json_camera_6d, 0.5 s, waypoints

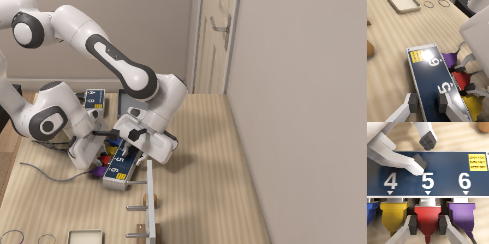R -258 114 1444, 44 78 45, -20 57 -80, 30. L -160 110 1427, -53 85 -3, -82 -51 26, 31. Camera 992, 7 -80 -59
{"right": {"position": [-0.258, 0.114, 1.444], "rotation": [0.876, -0.260, -0.407, -0.201, 0.569, -0.797], "gripper": 0.030}, "left": {"position": [-0.160, 0.110, 1.427], "rotation": [-0.206, -0.169, -0.964, -0.821, -0.506, 0.264], "gripper": 0.031}}

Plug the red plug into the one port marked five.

{"right": {"position": [-0.244, 0.116, 1.442], "rotation": [0.875, -0.262, -0.408, -0.200, 0.571, -0.796], "gripper": 0.000}, "left": {"position": [-0.165, 0.115, 1.432], "rotation": [-0.207, -0.168, -0.964, -0.820, -0.508, 0.265], "gripper": 0.030}}
